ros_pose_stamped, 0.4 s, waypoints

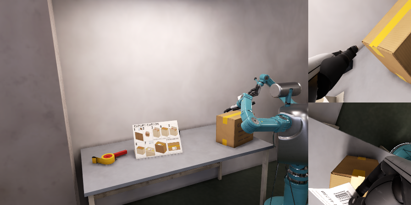R 507 -245 1201, 66 66 -37, -26 -26 -93, 0, tips 16 40 124, 17 49 125, 6 45 62. L 431 246 1093, 9 -3 -100, -93 35 -9, 30, tips 55 -104 75, 27 -144 97, 4 -153 102. Base. Camera -274 1881 1607, 69 -69 -21, -71 -70 -5
right_pose: {position: {x: 0.5072, y: -0.2454, z: 1.2011}, orientation: {x: -0.766, y: 0.316, z: -0.214, w: 0.517}}
right_gripper: {position: 0.0000}
right_thumb: {thumb_x: 0.0155, thumb_y: 0.0403, thumb_z: 0.1238}
right_index: {index_x: 0.0170, index_y: 0.0491, index_z: 0.1249}
right_middle: {middle_x: 0.0060, middle_y: 0.0454, middle_z: 0.0623}
left_pose: {position: {x: 0.4315, y: 0.2456, z: 1.0928}, orientation: {x: -0.569, y: 0.821, z: -0.036, w: 0.028}}
left_gripper: {position: 0.0295}
left_thumb: {thumb_x: 0.0553, thumb_y: -0.1038, thumb_z: 0.0748}
left_index: {index_x: 0.0270, index_y: -0.1437, index_z: 0.0965}
left_middle: {middle_x: 0.0042, middle_y: -0.1530, middle_z: 0.1023}
base: {forward: 0.0000, left: 0.0000, turn_left: 0.000}

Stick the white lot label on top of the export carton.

right_pose: {position: {x: 0.5078, y: -0.2446, z: 1.2010}, orientation: {x: -0.766, y: 0.316, z: -0.214, w: 0.517}}
right_thumb: {thumb_x: 0.0215, thumb_y: 0.0674, thumb_z: 0.1108}
right_index: {index_x: 0.0222, index_y: 0.0237, index_z: 0.1111}
left_pose: {position: {x: 0.4320, y: 0.2463, z: 1.0925}, orientation: {x: -0.569, y: 0.821, z: -0.036, w: 0.027}}
left_gripper: {position: 0.0291}
left_thumb: {thumb_x: 0.0553, thumb_y: -0.1043, thumb_z: 0.0751}
left_index: {index_x: 0.0268, index_y: -0.1436, index_z: 0.0960}
left_middle: {middle_x: 0.0043, middle_y: -0.1531, middle_z: 0.1022}
base: {forward: -0.0230, left: -0.0510, turn_left: 0.029}
